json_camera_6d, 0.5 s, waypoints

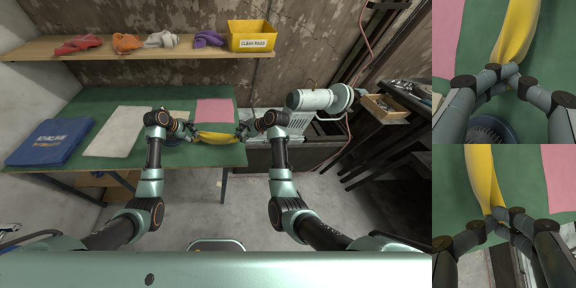R 115 -58 738, -45 13 88, 11 -97 20, 0, tips 0 -16 143, 12 -5 144, -12 -4 144. L -109 -54 737, 47 15 87, 11 97 -23, 0, tips 0 10 142, 12 7 143, -12 -3 143. Base. Head 0 52. Camera 1416, 0 -62 -79
{"right": {"position": [0.115, -0.058, 0.738], "rotation": [-0.884, -0.188, -0.428, 0.108, -0.973, 0.204], "gripper": 0.000, "thumb": [0.000, -0.016, 0.143], "index": [0.012, -0.005, 0.144], "middle": [-0.012, -0.004, 0.144]}, "left": {"position": [-0.109, -0.054, 0.737], "rotation": [0.877, -0.206, -0.435, 0.114, 0.967, -0.230], "gripper": 0.000, "thumb": [0.000, 0.010, 0.142], "index": [0.012, 0.007, 0.143], "middle": [-0.012, -0.003, 0.143]}, "base": [0.000, 0.000, 0.000], "head": [0.001, 0.900]}

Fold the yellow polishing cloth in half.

{"right": {"position": [0.115, -0.015, 0.739], "rotation": [-0.882, -0.186, -0.434, 0.104, -0.973, 0.207], "gripper": 0.000, "thumb": [0.000, 0.000, 0.136], "index": [0.012, -0.015, 0.138], "middle": [-0.012, -0.016, 0.138]}, "left": {"position": [-0.110, -0.010, 0.738], "rotation": [0.882, -0.198, -0.428, 0.125, 0.973, -0.191], "gripper": 0.000, "thumb": [0.000, 0.000, 0.138], "index": [0.012, 0.015, 0.139], "middle": [-0.012, 0.005, 0.139]}, "base": [0.000, 0.000, 0.000], "head": [0.001, 0.900]}
